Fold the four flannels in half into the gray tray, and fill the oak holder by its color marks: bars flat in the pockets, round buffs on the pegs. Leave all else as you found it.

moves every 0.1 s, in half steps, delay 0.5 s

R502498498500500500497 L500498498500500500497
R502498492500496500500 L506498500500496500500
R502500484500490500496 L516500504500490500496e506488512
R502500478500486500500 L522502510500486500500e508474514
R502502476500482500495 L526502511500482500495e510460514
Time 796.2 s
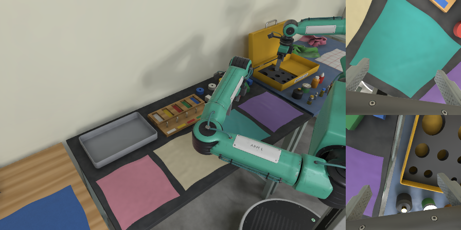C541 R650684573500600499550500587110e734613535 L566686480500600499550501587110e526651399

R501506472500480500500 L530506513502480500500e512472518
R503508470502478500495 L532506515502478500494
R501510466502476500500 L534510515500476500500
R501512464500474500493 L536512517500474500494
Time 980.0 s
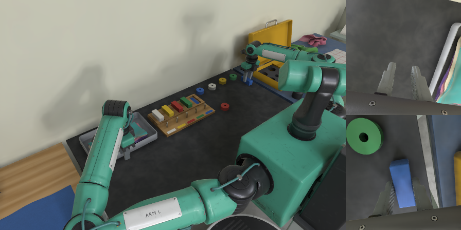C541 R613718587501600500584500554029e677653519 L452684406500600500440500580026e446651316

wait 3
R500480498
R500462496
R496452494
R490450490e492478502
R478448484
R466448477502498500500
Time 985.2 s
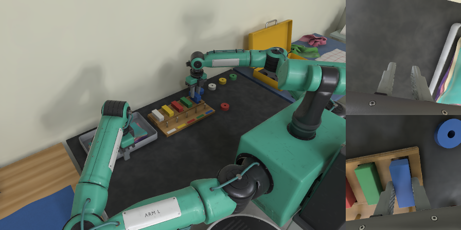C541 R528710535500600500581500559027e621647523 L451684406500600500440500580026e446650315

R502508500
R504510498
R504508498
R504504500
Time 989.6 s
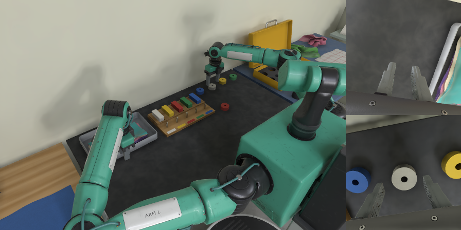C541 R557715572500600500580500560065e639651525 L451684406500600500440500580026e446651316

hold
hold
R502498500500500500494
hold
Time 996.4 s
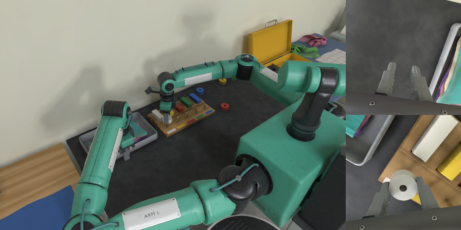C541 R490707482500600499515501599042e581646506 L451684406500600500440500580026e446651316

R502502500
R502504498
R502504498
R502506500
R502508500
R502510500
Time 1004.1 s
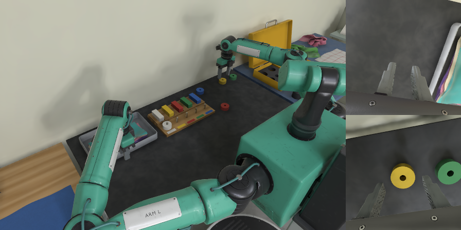C541 R576712588500600500580500560063e646651525 L452684406500600500440500580026e446651316

R502520498
R502512498
hold
hold
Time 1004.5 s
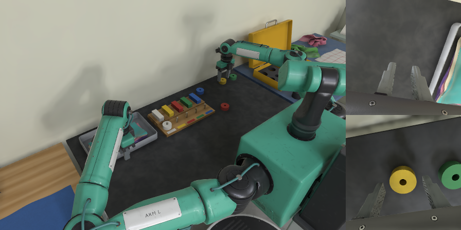C541 R576718587500600500580500560063e646653525 L452684406500600500440500580026e446651316

R500496498500500500497
R500496498500500500496
R502498498500500500497
hold
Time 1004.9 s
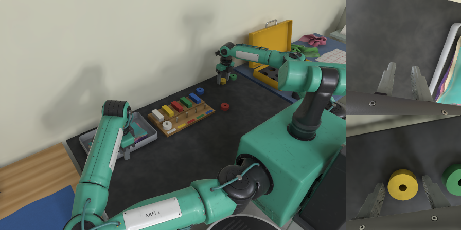C541 R576721587500600500580500560063e646654525 L452684406500600500440500580026e446651316

R502498498500500500497
hold
R502498498500500500497
hold
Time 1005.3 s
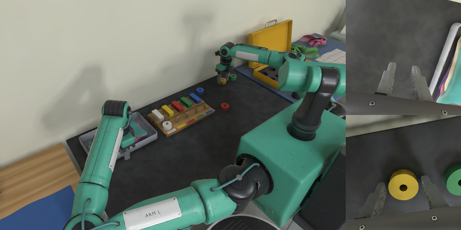C541 R576721587500600500580500560057e646654525 L452684406500600500440500580026e446651316

R502498500500500500497
hold
R500498498500500500497
hold
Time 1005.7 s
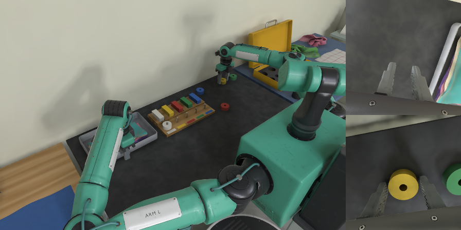C541 R576721587500600500580500560051e646654525 L452684406500600500440500580026e446651316

R502498498502500500497
hold
hold
hold
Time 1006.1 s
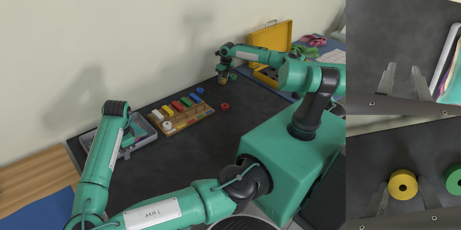C541 R576721587500600500580500560045e645654525 L452684406500600500440500580026e446651316

hold
hold
hold
hold
R502482498500500500497
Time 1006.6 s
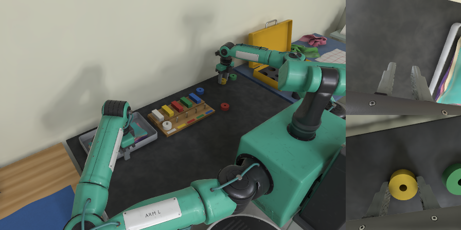C541 R576721587500600500580499560043e646654525 L452684406500600500440500580026e446651316

R502464498500500500496
R500454496500498500508
R498454492500494500500
R490450484500492500508
R483450474498492500500
R475456462500490500500e496480498
R471468457500490500500e494480498
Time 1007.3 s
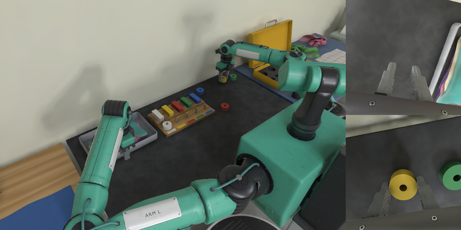C541 R576715587500600500580499560042e646652525 L452684406500600500440500580026e446651316

R467480453500490500500e488488500
R465486451498488500500e490494498
R463492447498488500500e484496500
R459494441500488500500
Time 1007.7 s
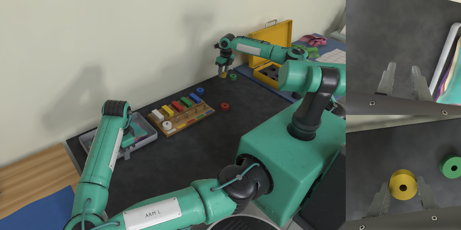C541 R572705582500600500575500566042e647647525 L452684406500600500440500580026e446651316

R455494435500486500500
R453492433500486502500
R451494429500486500500
R449496427498486500500e466492499
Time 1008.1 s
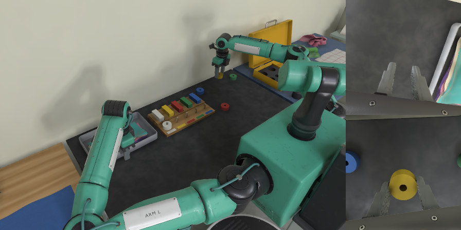C541 R564702571500600500570500572042e645645525 L452684406500600500440500580026e446651316

R447496427498486500500
R447496427500484500500
R449498427500484500500
R451498429500484502500e456500497
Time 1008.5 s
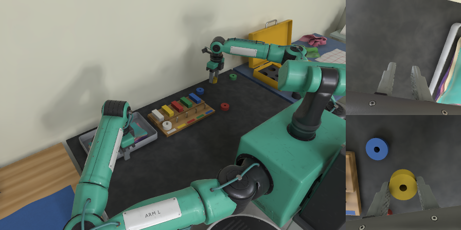C541 R553701557500600500562499579042e641645525 L452684406500600500440500580026e446651316

R451498429498484502500e454496495
R453500431498486500500e452496493
R453500433500486500500e448498491
R453500435500484502500e450502491
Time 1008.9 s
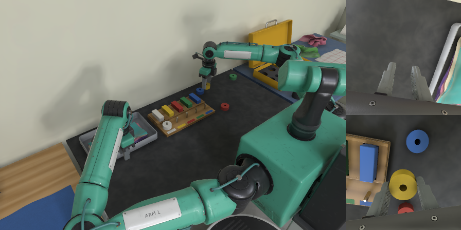C541 R541701541501600500552500585042e633643525 L451684406500600500440500580026e446651316

R455500435500484502500e448500489
R457502437500486500500
R459502441500488500500
R461502443498488500500
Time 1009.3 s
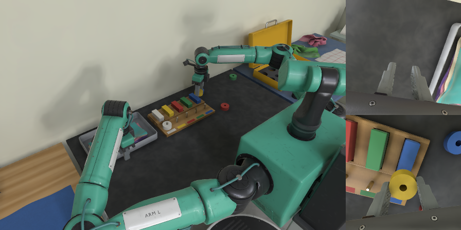C541 R530701526501600500542500591042e623642523 L451684406500600500440500580026e446651316

R463504447498488502500
R465504449500488502500
R467504451500488500500
R471504455500490500500e458498483
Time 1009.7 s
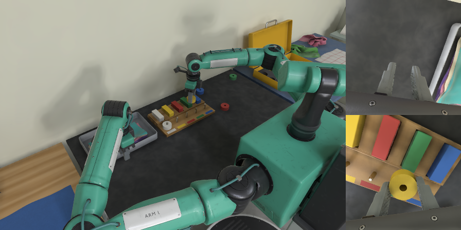C541 R519701512500600500532500595042e612642521 L451684406500600500440500580026e446651316

R473508461500490500500
R475510464500490502500
R479514466500492502500
R481512470500494500500
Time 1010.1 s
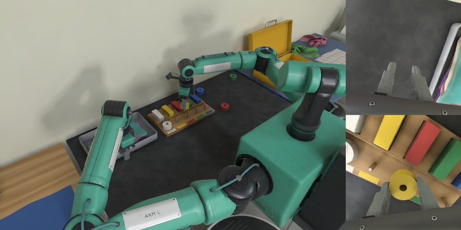C541 R511703501500600499523501597042e603644517 L451684406500600500440500580026e446651316

R490506484
hold
hold
hold
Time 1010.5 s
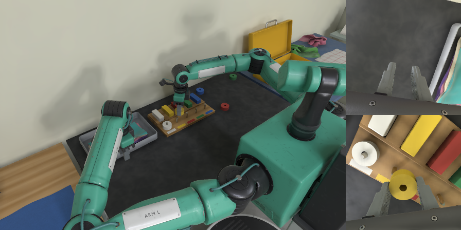C541 R505705493500600499516501599042e596644514 L451684406500600500440500580026e446651316

hold
hold
R502500500
R502502500
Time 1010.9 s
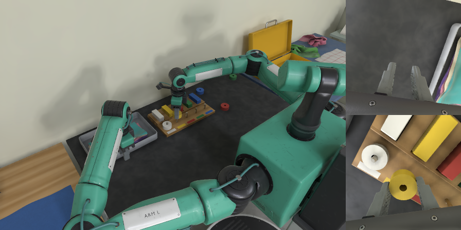C541 R503706491500600499515501599042e594645513 L451684406500600500440500580026e446651316

R504504500
R504506498
R502508498
R502508500
R504508500
R504510500
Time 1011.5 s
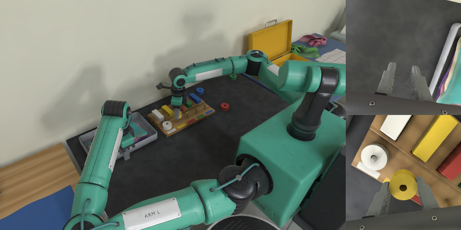C541 R503707491500600499515501599042e594645513 L451684406500600500440500580026e446651316

R502510500
R502510500
R502512500
R504514500
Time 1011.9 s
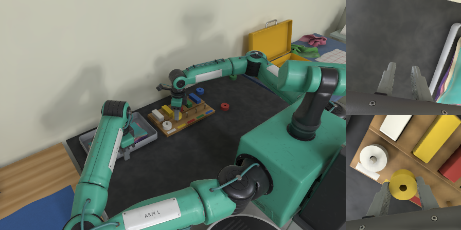C541 R503709491500600499515501599042e593647513 L451684406500600500440500580026e446651316

R502514498
R502512498
R502510500
R504510500e496502498
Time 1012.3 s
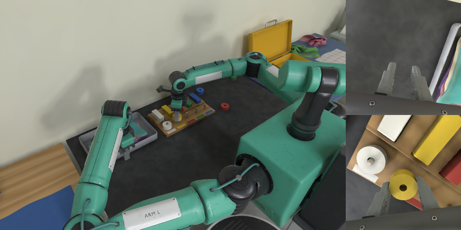C541 R503712491501600499515501599042e593648514 L451684406500600500440500580026e446651316

R504508500
R502504500
hold
hold
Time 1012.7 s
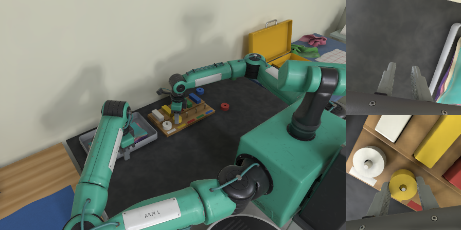C541 R503715491500600499515501599042e593650514 L451684406500600500440500580026e446651316

R502500500500500500512
hold
hold
hold
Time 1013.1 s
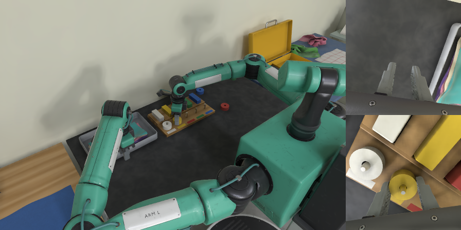C541 R503717491500600499515501599042e593650513 L451684406500600500440500580026e446651316

hold
hold
R504478500
R504458500
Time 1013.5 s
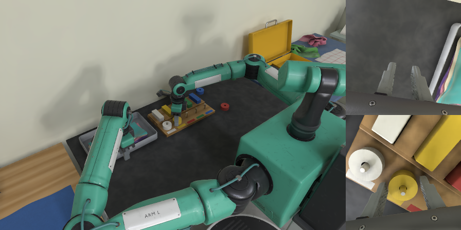C541 R503717491501600499515501599054e593650513 L451684406500600500440500580026e446651316

R506452500
R510456502
R528460511
R548468523500500500503e544480519
R561476531e554484523
R567482531e564492525
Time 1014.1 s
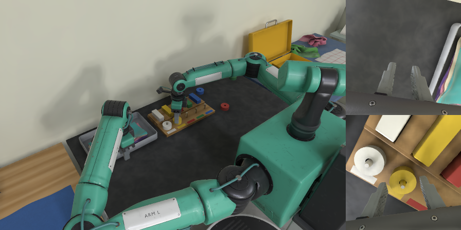C541 R503710491500600499515500599054e594647514 L451684406500600500440500580026e446651316

R571488533e564496523
R573490535500500500500e572498523
R577492537e576500521
R579494536500498500503e576500517
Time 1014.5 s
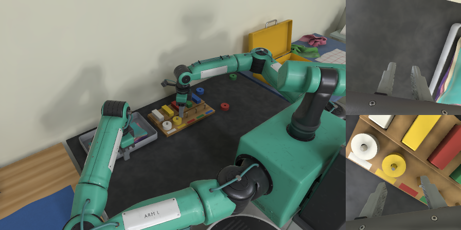C541 R512703495500600500515500599057e603643517 L451684406500600500440500580026e446651316

R579496536e574500513
R577498537
R577502537
R577504537
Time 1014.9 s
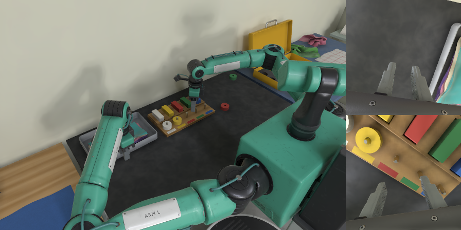C541 R527701503500600500515500599057e619642522 L451684406500600500440500580026e446651316

R573506535
R569506533502500500503
R561508529e556502495
R554512525
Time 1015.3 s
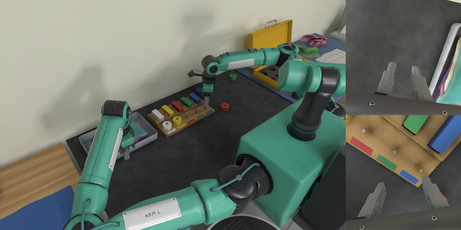C541 R544701511500600500514501599060e637643525 L451684406500600500440500580026e446651316

R546520521
R540528519
R534532515
R528528513
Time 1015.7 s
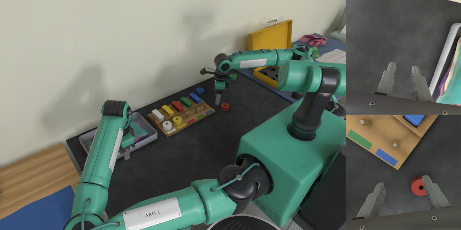C541 R559703518499600500514500599063e652644524 L452684406500600500440500580026e446651316

R516516508
hold
hold
R502498498
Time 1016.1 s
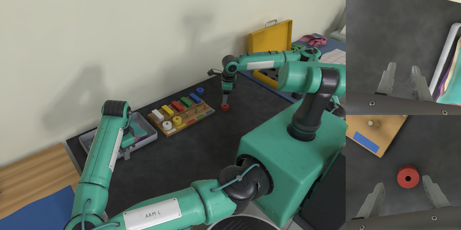C541 R568709523500600500514500599063e661648523 L452684406500600500440500580026e446651316

hold
R502502498
R500508498
R500516498
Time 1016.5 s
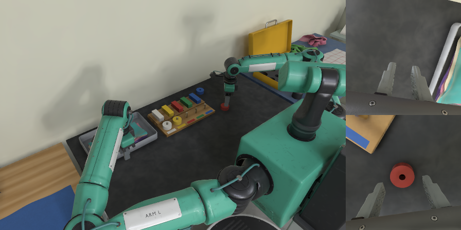C541 R569711524500600500514500599063e663649523 L451684406500600500440500580026e446651316

R502522498
R502526498
R502526498
R502524498500502500500
R502520498e492504502
